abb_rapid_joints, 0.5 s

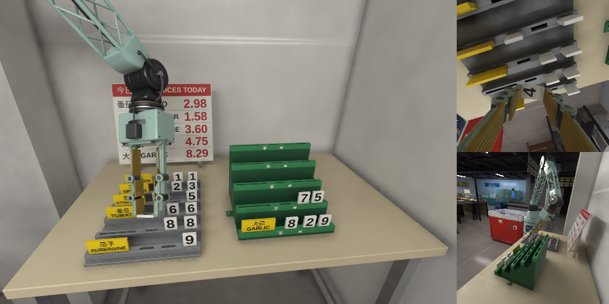R joints -35 37 106 -27 58 -11, 639 272 87, 0 -48 -88, 91 -37 20, 50. Torso joints 24. Base. Camera 783 -219 456, 11 90 -41, 99 -12 1
MoveAbsJ [-35.4,37.4,105.6,-27.3,57.8,-10.7], vmax, fine, tool0;
g_MoveTo 50.4;
Set_torso [23.9];
Set_base [0.0,0.0,0.0];

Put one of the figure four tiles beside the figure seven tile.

MoveAbsJ [-38.3,41.2,101.8,-30.9,66.1,-24.9], vmax, fine, tool0;
g_MoveTo 38.9;
Set_base [0.1,0.0,0.0];
